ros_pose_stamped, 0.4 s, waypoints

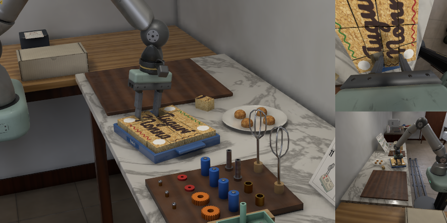R 455 -197 850, -17 -2 -99, -97 -15 17, 43. Base. Camera 112 -1574 1441, 26 89 -38, 95 -30 -5
pose: {position: {x: 0.4547, y: -0.1971, z: 0.8496}, orientation: {x: 0.757, y: -0.648, z: -0.056, w: 0.062}}
gripper: {position: 0.0426}
base: {forward: 0.0000, left: 0.0000, turn_left: 0.000}

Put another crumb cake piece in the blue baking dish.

pose: {position: {x: 0.4547, y: -0.1969, z: 0.8490}, orientation: {x: 0.760, y: -0.645, z: -0.052, w: 0.065}}
gripper: {position: 0.0576}
base: {forward: 0.0000, left: -0.0001, turn_left: 0.000}
